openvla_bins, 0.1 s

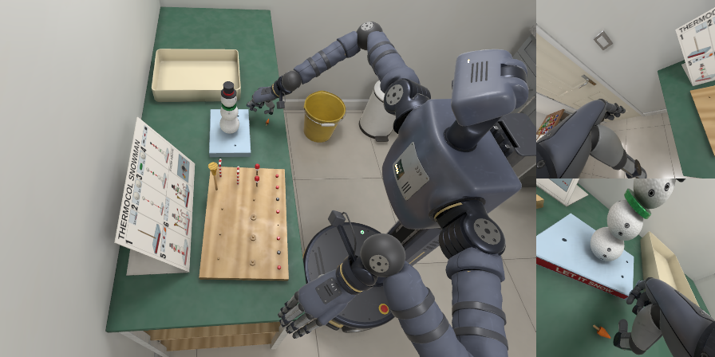R -32 -275 1422, -6 48 88, -98 -21 4, 17, tips 17 24 106, 17 69 107, 7 43 74, -10 40 66, -21 39 60. L 83 263 721, -7 54 84, 87 -37 31, 96, tips 15 12 123, 21 -106 124, 4 -106 125, -13 -107 122, -28 -104 102. Base. Camera 1090, 7 -54 -84

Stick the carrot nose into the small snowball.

131 131 128 114 124 129 45 128 128 128 128 128 128 128 128 128 128 128 128 128 128 128 128 128 128 128 128 128 255 128 128 128 128 128 128 128 128 128 128 128 128 128 128 128 128 128 128
